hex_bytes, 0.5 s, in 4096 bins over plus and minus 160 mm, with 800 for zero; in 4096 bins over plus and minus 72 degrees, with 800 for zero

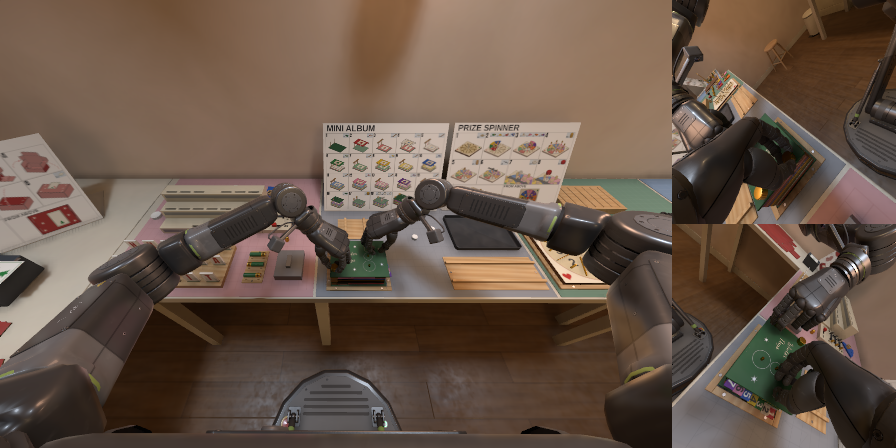R 117 528 368, 0 100 0, -100 0 0, 8, tips 16 36 124, 24 59 125, 6 59 125, -10 40 66, -22 39 59. L -10 527 317, 1 100 1, -95 1 33, 6, tips 20 -39 123, 24 -64 126, 4 -55 123, -10 -40 57, -22 -41 52. Base. Head 0 47. Camera 603, 0 75 66, 100 0 0

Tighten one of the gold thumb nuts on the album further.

7FF7FC801800800800E377FA7F480780080080080080080080080080080080080080680C7FD7FC800925FFF81E8B685C82373C8558017BE8228037E77F1800800800800800800800800
